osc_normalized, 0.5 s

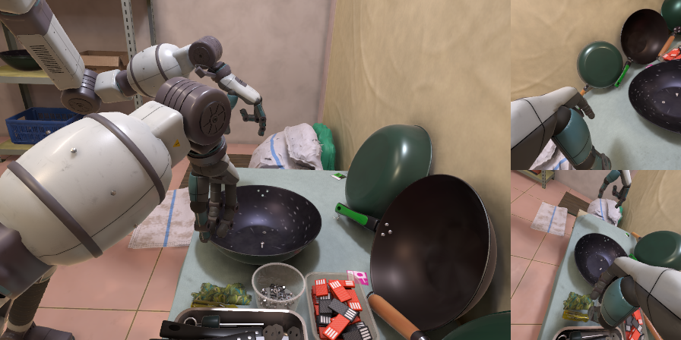R 596 -41 189, -5 -26 -96, 33 91 -26, 14, tips 22 41 152, 30 74 154, 6 76 154. L 613 437 218, 0 0 -100, -100 -1 0, 57, tips 21 -5 153, 21 -110 155, 9 -54 92. Camera 706 -559 575, -5 89 -44, 100 7 3

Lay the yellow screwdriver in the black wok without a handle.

[-0.085, 0.032, -0.337, -0.060, 0.070, 0.383, 0.72, 0.000, -0.007, 0.008, 0.000, 0.019, 0.005, 0.000, 0.000, 0.000, -0.009, 0.025, 0.009, -0.001, 0.000, -0.007, 0.05, 0.000, 0.000, 0.000, 0.000, 0.000, 0.000, 0.000, 0.000, 0.000]
